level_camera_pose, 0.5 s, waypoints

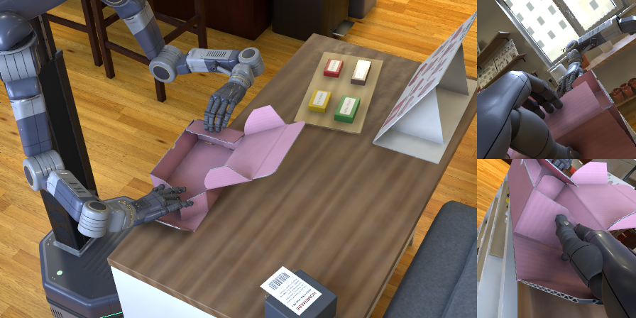R -252 1323 1217, 29 92 26, 72 -39 57, 0, tips 57 103 74, 22 138 104, 7 96 125, -30 128 112, -40 123 84. L -121 1235 1475, -29 75 -60, 34 66 67, 59, tips 16 0 126, 21 -74 125, 4 -76 125, -12 -72 122, -27 -74 109. Base. Camera 1320, -3 68 74, 100 4 0
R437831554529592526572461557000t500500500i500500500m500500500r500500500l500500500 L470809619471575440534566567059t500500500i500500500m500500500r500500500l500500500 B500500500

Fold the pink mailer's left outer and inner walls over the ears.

R437833555526593526573464559000t500500501i502502498m494487499r497499500l506501500 L470810619473578444535562570039t500494500i500504500m500504500r500503500l500503500
